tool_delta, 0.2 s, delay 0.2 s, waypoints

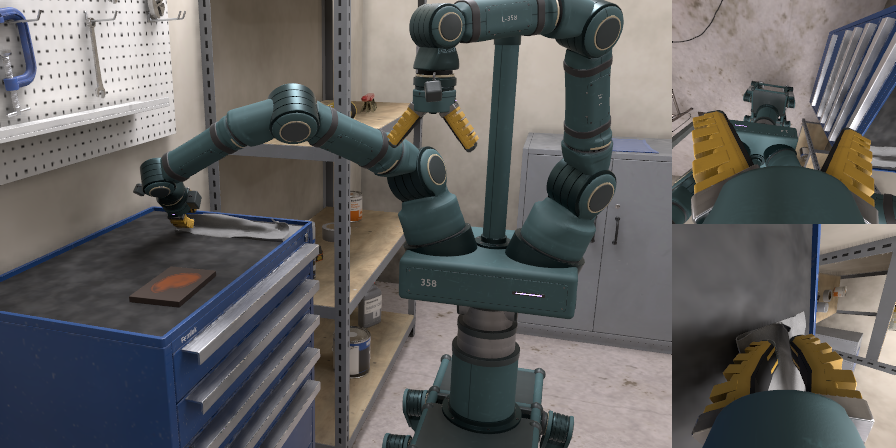R -358 455 1570, 13 64 76, 10 -77 63, 16. L 160 211 1121, 0 100 0, -95 0 32, 87. Camera 604, 0 29 96, 100 0 0

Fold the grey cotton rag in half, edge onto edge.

R499506481508500501498 L500500500500500500501
